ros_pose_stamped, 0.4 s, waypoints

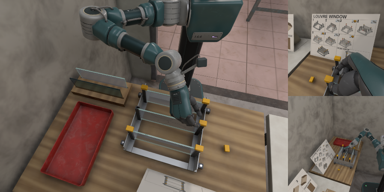R 538 -64 172, 14 62 -77, 98 -21 1, 12, tips 15 28 125, 15 66 126, 7 43 74, -10 40 66, -21 40 59. Camera 766 -203 731, -48 -8 -87, -6 100 -6
pose: {position: {x: 0.5383, y: -0.0636, z: 0.1715}, orientation: {x: -0.732, y: -0.591, z: -0.265, w: 0.209}}
gripper: {position: 0.0121}
thumb: {thumb_x: 0.0147, thumb_y: 0.0276, thumb_z: 0.1245}
index: {index_x: 0.0148, index_y: 0.0661, index_z: 0.1255}
middle: {middle_x: 0.0066, middle_y: 0.0431, middle_z: 0.0738}
ring: {ring_x: -0.0099, ring_y: 0.0400, ring_z: 0.0658}
little: {little_x: -0.0211, little_y: 0.0396, little_z: 0.0590}

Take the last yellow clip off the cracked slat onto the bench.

pose: {position: {x: 0.5424, y: -0.0487, z: 0.1513}, orientation: {x: -0.735, y: -0.586, z: -0.266, w: 0.213}}
gripper: {position: 0.0115}
thumb: {thumb_x: 0.0148, thumb_y: 0.0290, thumb_z: 0.1245}
index: {index_x: 0.0146, index_y: 0.0645, index_z: 0.1255}
middle: {middle_x: 0.0066, middle_y: 0.0433, middle_z: 0.0738}
ring: {ring_x: -0.0099, ring_y: 0.0399, ring_z: 0.0658}
little: {little_x: -0.0215, little_y: 0.0396, little_z: 0.0584}
